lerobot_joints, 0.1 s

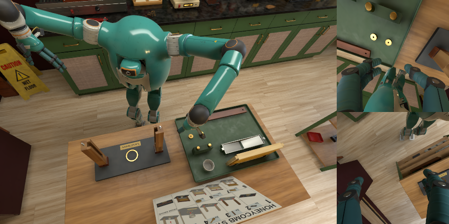R joints 111 91 -59 111 122 -113 -36, 344 -305 1207, 0 0 -100, 0 100 0, 126, tips 0 -75 146, 12 74 147, -12 74 147. L joints 127 82 -125 95 -55 84 -25, 413 369 1021, -26 -5 -96, 65 -75 -14, 50, tips 0 34 146, 12 -33 147, -12 -33 147. Torso joints 472. Base. Camera 794 301 1742, -53 -5 -85, -19 98 6
{"right_j1.pos": 110.5, "right_j2.pos": 90.8, "right_j3.pos": -59.0, "right_j4.pos": 110.7, "right_j5.pos": 122.5, "right_j6.pos": -113.1, "right_j7.pos": -36.1, "right_grip.pos": 100, "right_thumb_x.pos": 0.0, "right_thumb_y.pos": -74.9, "right_thumb_z.pos": 145.6, "right_index_x.pos": 11.5, "right_index_y.pos": 73.7, "right_index_z.pos": 146.7, "right_middle_x.pos": -11.5, "right_middle_y.pos": 73.7, "right_middle_z.pos": 146.7, "left_j1.pos": 127.4, "left_j2.pos": 81.7, "left_j3.pos": -125.0, "left_j4.pos": 94.7, "left_j5.pos": -55.0, "left_j6.pos": 84.0, "left_j7.pos": -25.4, "left_grip.pos": 39, "left_thumb_x.pos": 0.0, "left_thumb_y.pos": 34.0, "left_thumb_z.pos": 145.8, "left_index_x.pos": 11.5, "left_index_y.pos": -32.6, "left_index_z.pos": 146.7, "left_middle_x.pos": -11.5, "left_middle_y.pos": -32.8, "left_middle_z.pos": 146.6, "t1.pos": 472.4, "forward.pos": 0.0, "left.pos": 0.0, "turn_left.pos": 0.0}

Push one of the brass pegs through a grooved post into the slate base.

{"right_j1.pos": 110.4, "right_j2.pos": 90.7, "right_j3.pos": -59.1, "right_j4.pos": 110.6, "right_j5.pos": 122.4, "right_j6.pos": -113.1, "right_j7.pos": -36.2, "right_grip.pos": 100, "right_thumb_x.pos": 0.0, "right_thumb_y.pos": -74.9, "right_thumb_z.pos": 145.6, "right_index_x.pos": 11.5, "right_index_y.pos": 73.6, "right_index_z.pos": 146.8, "right_middle_x.pos": -11.5, "right_middle_y.pos": 73.6, "right_middle_z.pos": 146.8, "left_j1.pos": 119.2, "left_j2.pos": 80.8, "left_j3.pos": -125.0, "left_j4.pos": 81.2, "left_j5.pos": -49.9, "left_j6.pos": 82.0, "left_j7.pos": -25.8, "left_grip.pos": 40, "left_thumb_x.pos": 0.0, "left_thumb_y.pos": 34.0, "left_thumb_z.pos": 145.9, "left_index_x.pos": 11.5, "left_index_y.pos": -32.8, "left_index_z.pos": 146.7, "left_middle_x.pos": -11.5, "left_middle_y.pos": -33.0, "left_middle_z.pos": 146.6, "t1.pos": 472.7, "forward.pos": 0.0, "left.pos": 0.2, "turn_left.pos": 0.0}
